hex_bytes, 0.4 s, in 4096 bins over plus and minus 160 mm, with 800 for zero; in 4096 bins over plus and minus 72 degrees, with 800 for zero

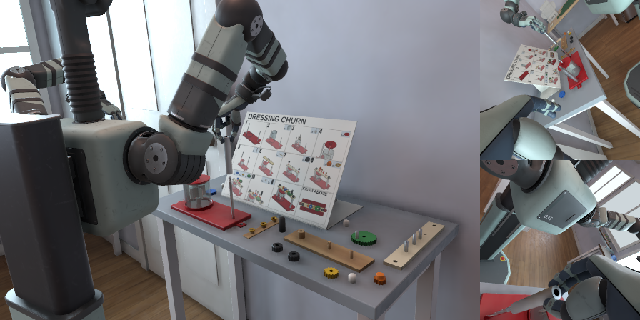R -51 222 1000, -7 100 1, -100 -7 -7, 9, tips 12 28 104, 20 51 105, 5 49 105, -8 36 47. L -475 240 1333, 1 100 -1, -93 1 36, 81, tips 12 11 103, 20 -90 104, 5 -89 105, -8 -34 55. Base. Camera 469, -2 27 96, 100 7 0

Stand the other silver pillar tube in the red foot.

8077F986A800800800FFF800800800800800800800800800800800800800800800800800800000800800800800800800800800800800800800800800800
